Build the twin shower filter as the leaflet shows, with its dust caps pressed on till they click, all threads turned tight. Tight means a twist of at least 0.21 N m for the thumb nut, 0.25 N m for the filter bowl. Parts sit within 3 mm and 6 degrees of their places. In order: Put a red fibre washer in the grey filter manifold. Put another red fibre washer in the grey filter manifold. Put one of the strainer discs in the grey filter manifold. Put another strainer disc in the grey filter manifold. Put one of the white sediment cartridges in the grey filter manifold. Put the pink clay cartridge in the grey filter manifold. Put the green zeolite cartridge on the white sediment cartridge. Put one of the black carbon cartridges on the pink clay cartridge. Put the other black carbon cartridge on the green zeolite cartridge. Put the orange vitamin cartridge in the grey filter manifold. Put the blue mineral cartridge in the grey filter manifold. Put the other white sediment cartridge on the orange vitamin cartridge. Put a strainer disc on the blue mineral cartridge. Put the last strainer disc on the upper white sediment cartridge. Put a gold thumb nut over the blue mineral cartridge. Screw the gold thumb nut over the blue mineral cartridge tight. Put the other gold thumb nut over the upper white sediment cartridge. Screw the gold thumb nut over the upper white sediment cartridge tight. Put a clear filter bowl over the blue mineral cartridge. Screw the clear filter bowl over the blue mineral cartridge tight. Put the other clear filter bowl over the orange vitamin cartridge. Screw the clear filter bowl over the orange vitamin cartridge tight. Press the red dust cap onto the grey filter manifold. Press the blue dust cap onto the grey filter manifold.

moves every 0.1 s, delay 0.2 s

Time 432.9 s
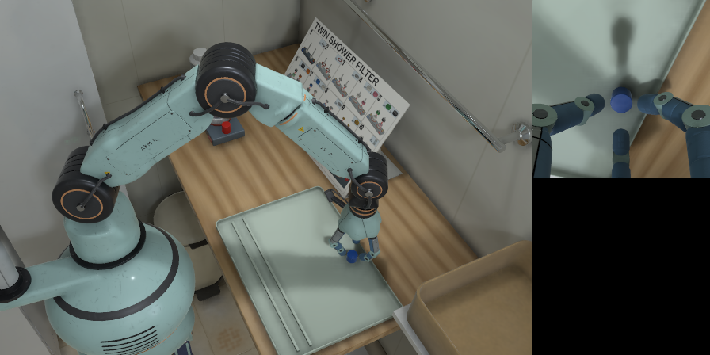C548 R552765434500600500597500524037t500473646i522514646m477513646e484649441

R499513501
R500515501
R500514501
R500509500
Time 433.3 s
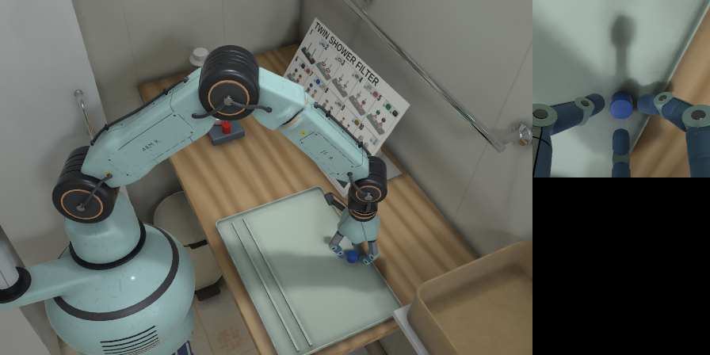C548 R552770434500600500597500524037t500473646i522514646m477513646e486651441

hold
hold
hold
Rt500505500i497498500m504498500
hold
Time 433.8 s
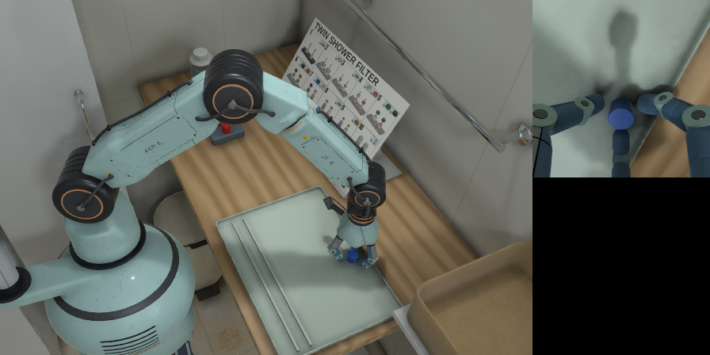C548 R552772434500600500597500524037t500473646i522514646m477513646e487652441

Rt500505500
Rt500505500i497498500m504498500
Rt500505500i497498500m504498500
Rt500505500i497498500m504498500
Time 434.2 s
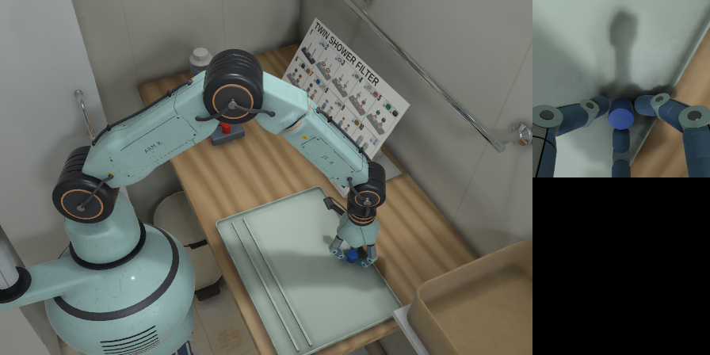C548 R552772434500600500597500524029t500478646i520512646m480511646e487652441

Rt500505500i497498500m504498500
Rt500501500i496498500m500499500
Rt500502498i497498498m504497498
Rt500506497i493495496m508495496
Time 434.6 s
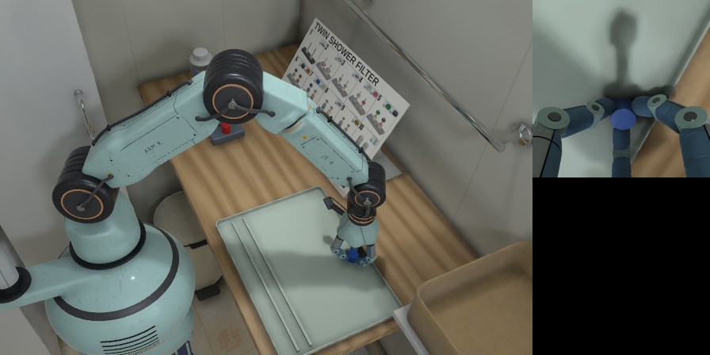C548 R552772434500600500597500524022t500483647i517510647m483510647e487652441

Rt500507497
Ri493496497m508496496
hold
hold
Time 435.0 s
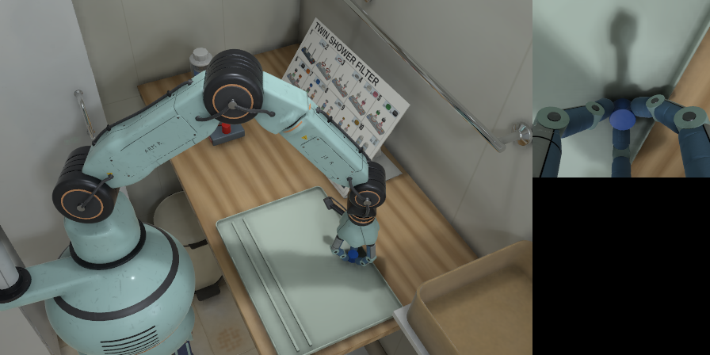C548 R552772434500600500597500524020t500483646i517509646m484509646e487652441

R500494500
R499488502
R492487509
R485489518
